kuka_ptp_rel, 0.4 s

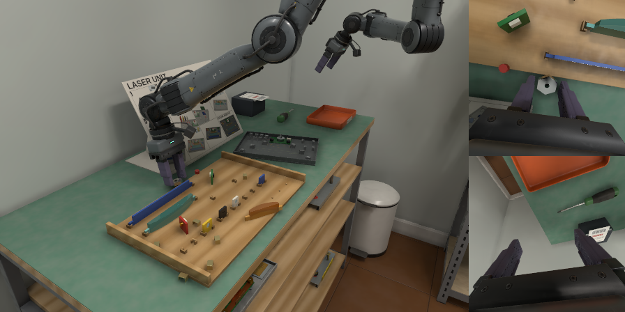R joints -9 -6 41 109 -55 -66 16, 397 -401 203, 48 -1 -88, 1 100 0, 94. L joints 18 12 19 44 -7 -77 -10, 415 443 23, -21 -3 -98, -11 99 -1, 43. Torso joints 727. Base. Camera -256 975 499, 58 -69 -44, -76 -64 0

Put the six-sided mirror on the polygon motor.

L: PTP_REL {A1 0.33, A2 0.13, A3 -0.17, A4 -1.20, A5 0.12, A6 0.83, A7 -0.06}
L: GRIP(2.9)
